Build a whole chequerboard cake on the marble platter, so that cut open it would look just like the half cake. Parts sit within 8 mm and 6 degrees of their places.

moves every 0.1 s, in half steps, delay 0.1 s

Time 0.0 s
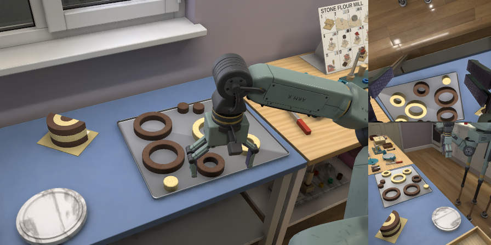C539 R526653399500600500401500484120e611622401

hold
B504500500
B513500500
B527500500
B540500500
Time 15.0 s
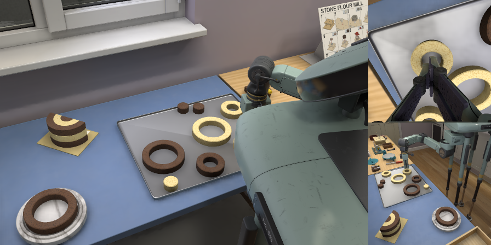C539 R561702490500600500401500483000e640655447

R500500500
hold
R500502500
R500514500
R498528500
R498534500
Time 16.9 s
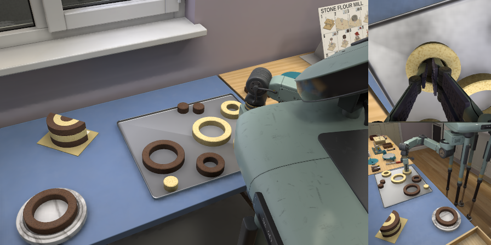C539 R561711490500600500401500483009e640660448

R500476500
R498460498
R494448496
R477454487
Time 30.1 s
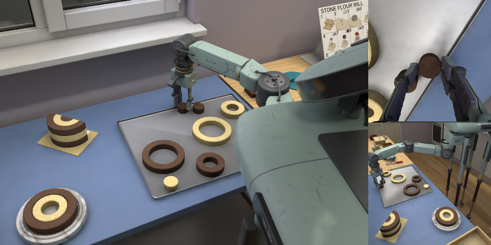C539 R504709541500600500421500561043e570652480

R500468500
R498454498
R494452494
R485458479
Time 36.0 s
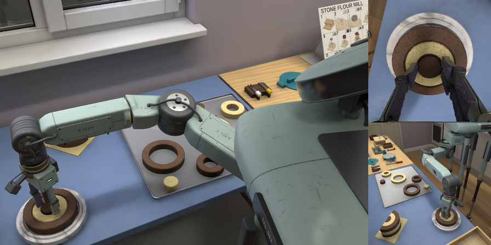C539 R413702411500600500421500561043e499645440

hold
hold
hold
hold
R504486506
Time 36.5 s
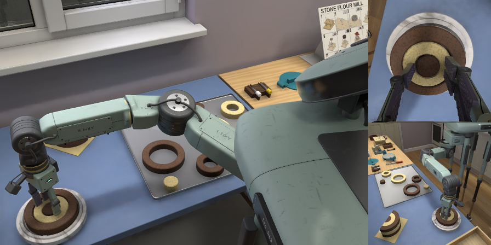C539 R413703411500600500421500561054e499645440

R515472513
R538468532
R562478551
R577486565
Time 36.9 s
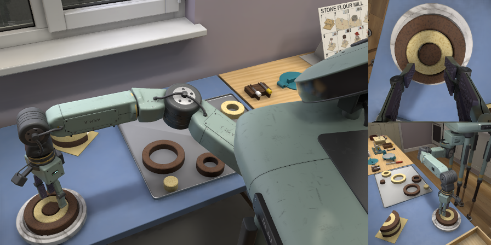C539 R418698415500600500421500561054e502642444

R585492570
R585498570
R585500572
R587502574
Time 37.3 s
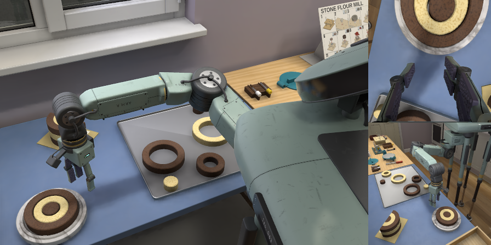C539 R436696430499600500421499561054e519638459

R587500572
R587502572
R587500572e592518544
R587502572e592526540
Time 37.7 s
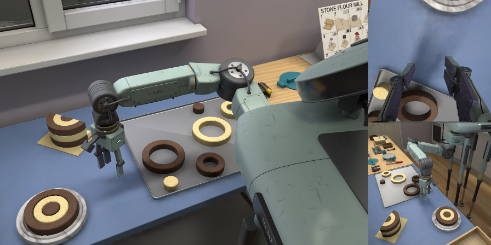C539 R454696444499600500421499561054e539637469

R585502572
R585500572
R587500574
R587500574
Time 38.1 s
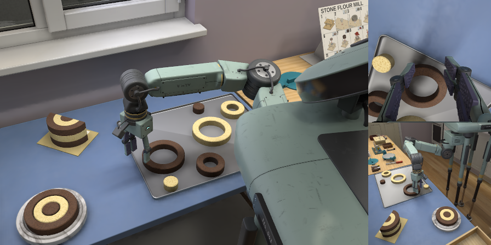C539 R472697459499600500421499561054e559641476

R587502572
R587500572
R585500572
R583500570
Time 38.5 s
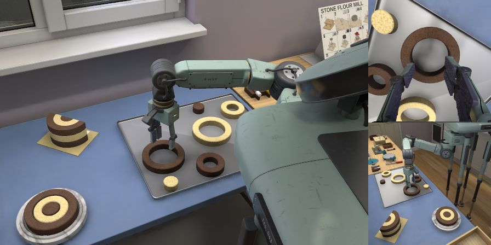C539 R491697474499600500421500561054e579642477

R585502570e577498484
R587500572e575496481
R585500570e569498479
R585502572e567508479
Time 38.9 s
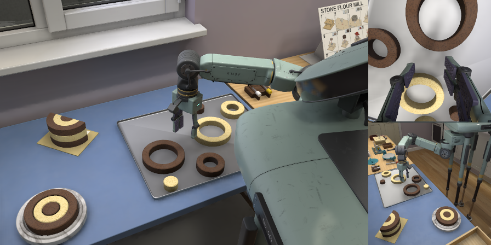C539 R509697489500600500421500561054e596643474

R585506570e559514481
R579512564
R569518557
R544522538
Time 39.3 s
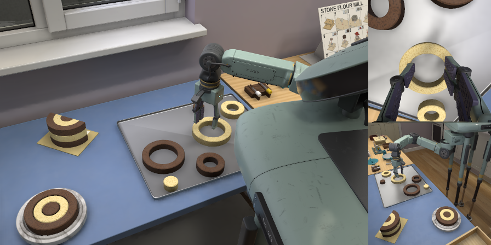C539 R528699504500600500421500561054e611647469

R523522519
R506514508
hold
hold
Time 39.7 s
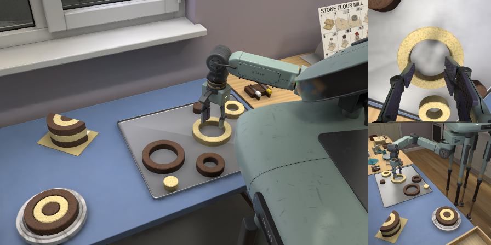C539 R531702507500600500421500561054e612648468

hold
hold
R500514498
R500528498
R500542498
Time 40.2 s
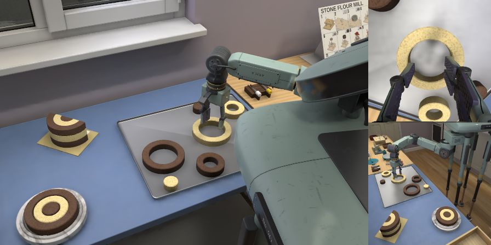C539 R531704506500600500421500561054e612649469

R500546500
R500540500
R500526500
R500514500
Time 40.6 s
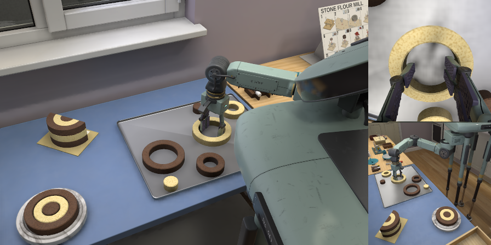C539 R531712506500600500421500561054e613653469

R500506500500500500514
R500500500
hold
hold
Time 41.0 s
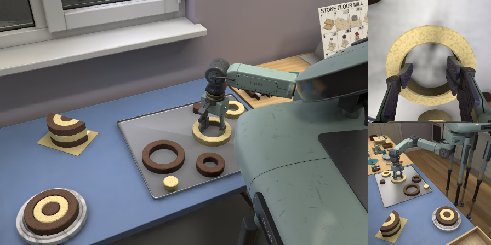C539 R531713506500600500421500561064e613654469

hold
hold
R500496500
R500494500
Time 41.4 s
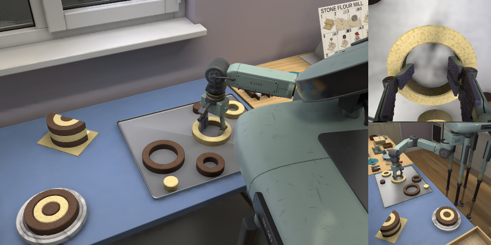C539 R531713506500600500421500561066e613654469

R500486500
R500476500
R498460498
R494448494
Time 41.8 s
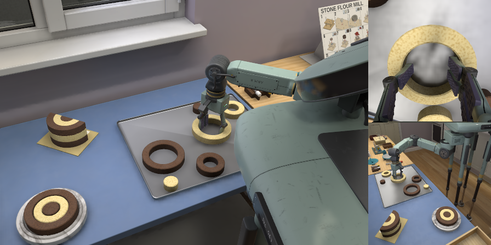C539 R531709506500600500421500561067e613652469

R479452483
R467466471
R467482471
R477492481
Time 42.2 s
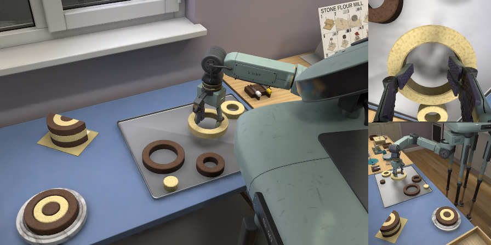C539 R526701502500600500421500561067e610647469

R488498491
R496498496
hold
hold
hold
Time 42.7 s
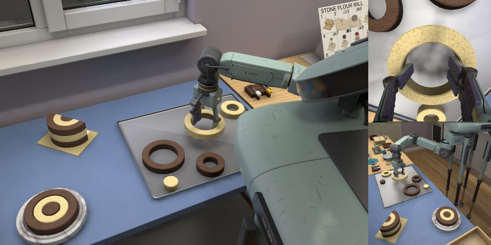C539 R523700500500600500421500561067e608646470

R487500489
R471498475
R448496456
R431494443
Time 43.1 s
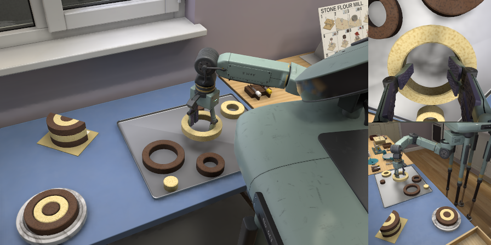C539 R518700496500600500421500561067e605646472

R421494434
R417494432
R415494428
R417492430
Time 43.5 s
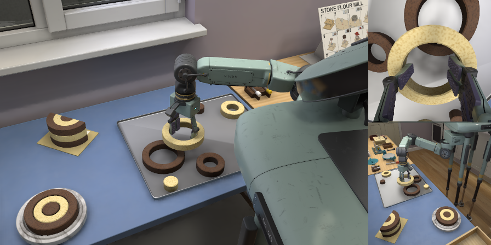C539 R503699484500600500421500561067e594643474

R415492428
R415494430
R415494428
R415494428
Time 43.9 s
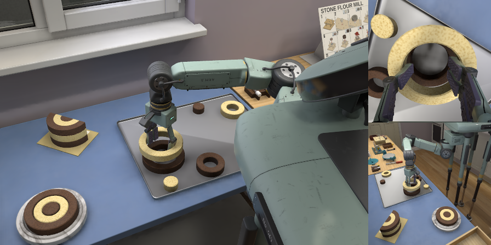C539 R483697467501600500421500561067e572640477

R415494428
R415494428
R415492430
R417492430
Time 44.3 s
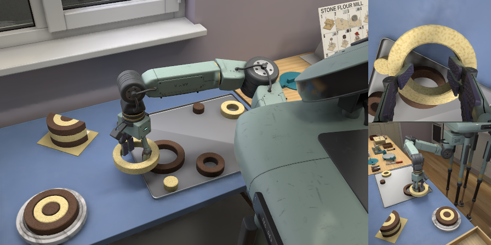C539 R467696454501600500421501561067e557638475

R417494428
R417494428
R413494428
R415492430
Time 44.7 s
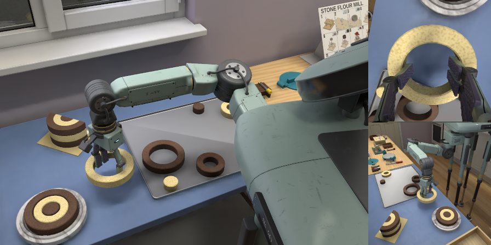C539 R447695437501600500421501561067e531638466

R417494430
R417494430
R415496428
R417498432
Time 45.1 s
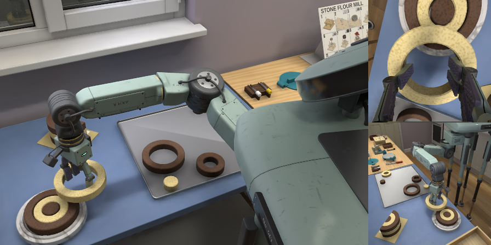C539 R431694424501600500421501561067e517638457

R423504437
R433512445
R456518464
R477520481
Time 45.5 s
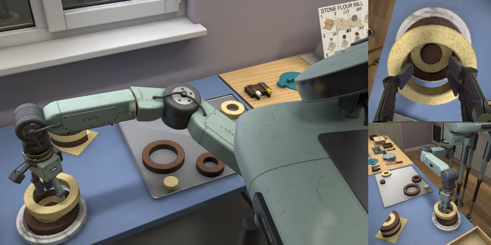C539 R416695411501600500421501561067e502641443

R492514496
hold
hold
hold
R500508502
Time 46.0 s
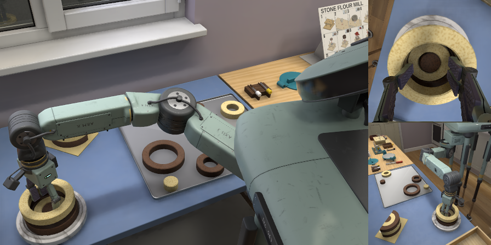C539 R414698410500600500421500561067e499643440

R498518502
R498524502
R500518500
R502510500
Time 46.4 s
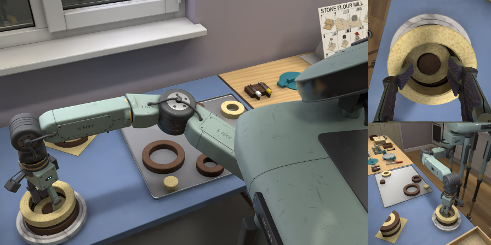C539 R414701410500600500421500561067e499645441

hold
hold
hold
R500500500500500500490
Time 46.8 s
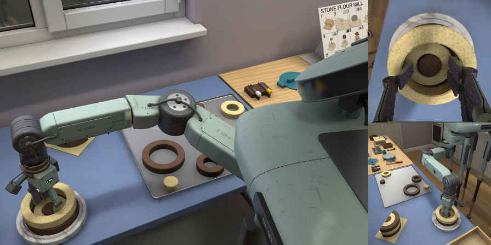C539 R414702410500600500421500561067e499645441

hold
R500500500500500502489
hold
hold
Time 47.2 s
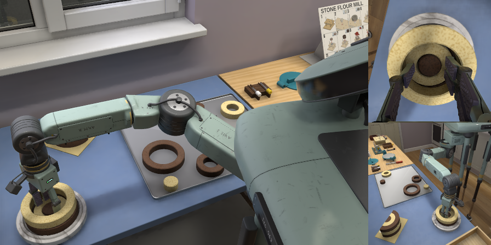C539 R414702411500600500421500561056e499645441

hold
R498484500
R500466500
R506454502
R518456507
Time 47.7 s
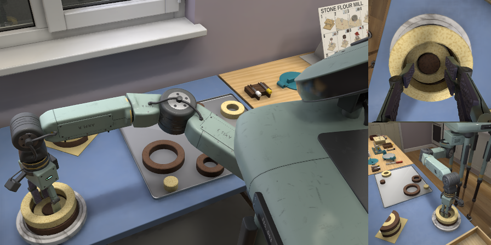C539 R414699411500600500421500561056e499644441

R543466522
R570478535500500498460
R590490544500500498460
R598500546500500498460
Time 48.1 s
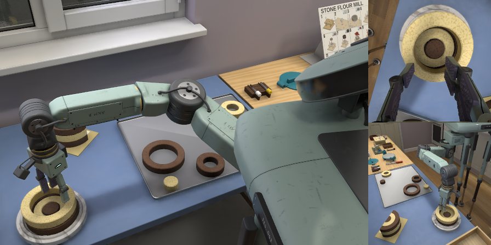C539 R422691414500600500421500561056e506639447

R600504548500500500460
R602506547500500498460
R600506548500500498465
R600508548e595512556
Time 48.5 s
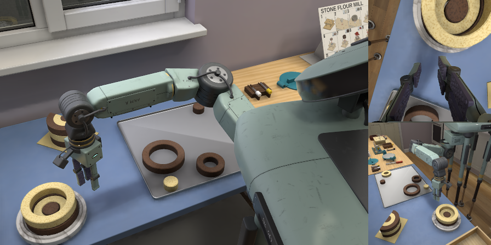C539 R443692424499600501421499561026e525635462

R600508548e593530554
R600508548e596528548
R602508549
R600506548
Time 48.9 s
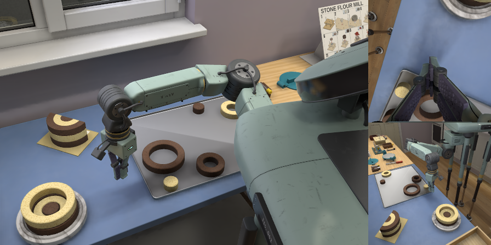C539 R464693433499600501421499561000e545639473

R600506548
R598508548
R600508548
R600506548e618504495
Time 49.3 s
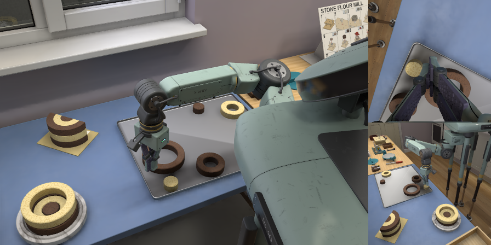C539 R487694444499600501421499561000e574642477

R602506549e620504487
R600506548
R600510548
R598512548
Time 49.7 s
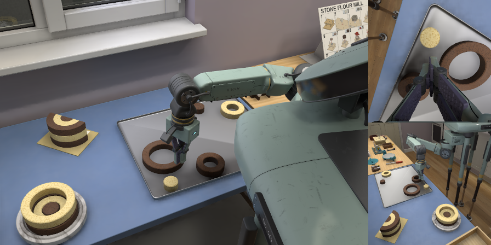C539 R506695453499600500421499561000e593643475

R588516542
R576522537
R551526524
R527524513
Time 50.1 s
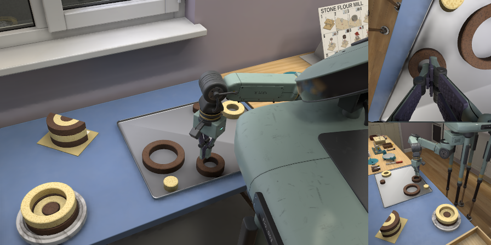C539 R524699461499600500421499561000e614650468

R508514504
hold
hold
hold
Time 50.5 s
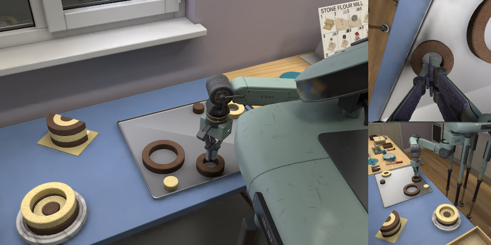C539 R528702463500600500421500561000e618652466

R500514502
R500530502
R500536500
R500534500
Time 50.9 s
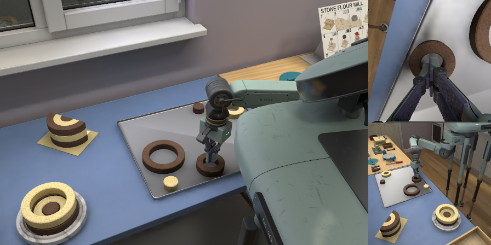C539 R528706463500600500421500561000e618654466

R500528500
R500522500
R500512500
R500504500500500500510
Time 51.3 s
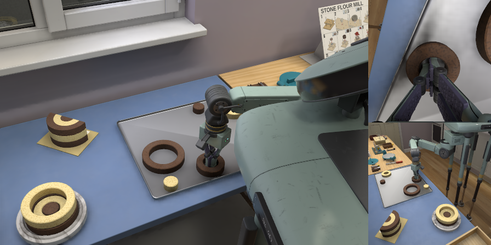C539 R528711463500600500421500561000e618657467

hold
hold
hold
hold
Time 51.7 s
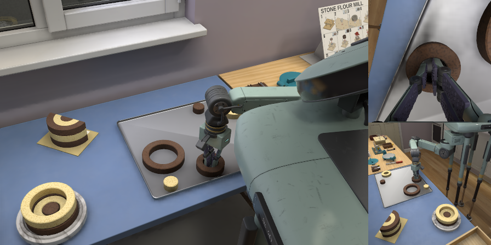C539 R528712463500600500421500561009e618657467

hold
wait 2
R500498500
R500494500
R500486500
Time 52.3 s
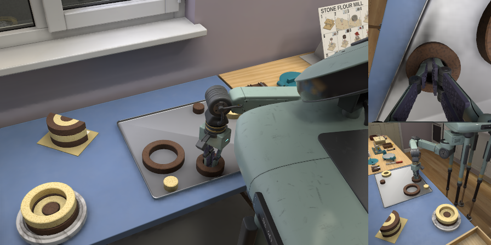C539 R528711463500600500421500561009e618657467

R500476500
R498460500
R494448496
R475454489
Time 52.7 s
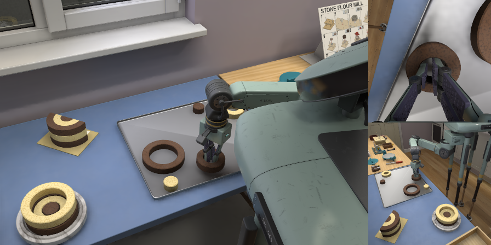C539 R528705463500600500421500561009e618654467

R461466482
R461480482
R471488485
R486496493
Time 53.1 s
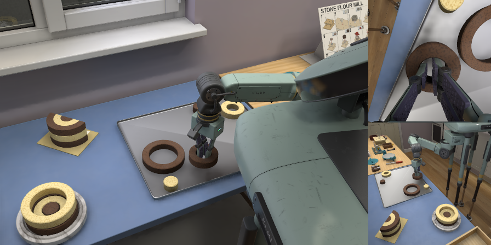C539 R521699460500600500421500561009e611649469

hold
hold
hold
R486498493
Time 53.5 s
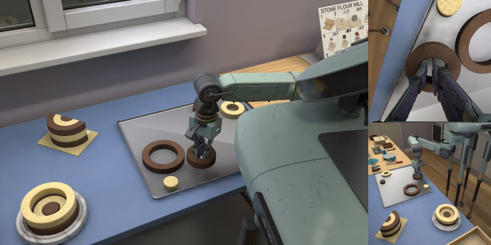C539 R520698459500600500421500561009e609648470

R465496484
R441492473
R424490463
R410490456
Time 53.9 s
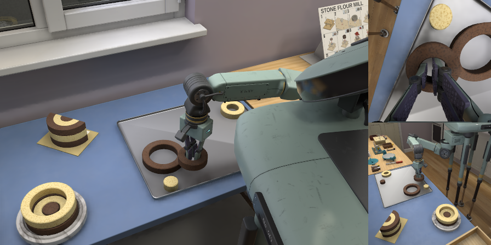C539 R511697455500600500421500561009e601646473

R404488454
R400488452
R404488452
R404488452
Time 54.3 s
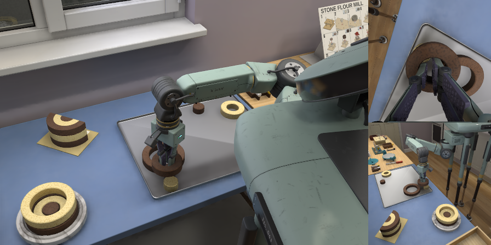C539 R491695446501600500421500561009e578640476

R400488452
R402488452
R402488452
R400488452
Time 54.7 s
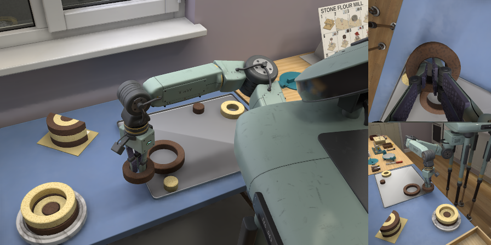C539 R471692436501600500421500561009e555637474

R402488454
R402488452
R402488452
R402488452
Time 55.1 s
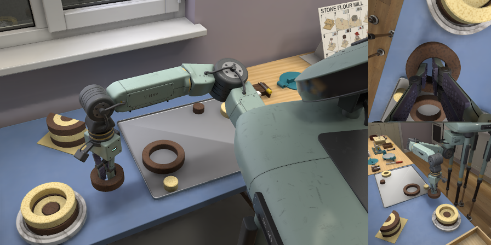C539 R447690425501600500421501561009e528635464

R404490456
R400490454
R402494456
R410500458
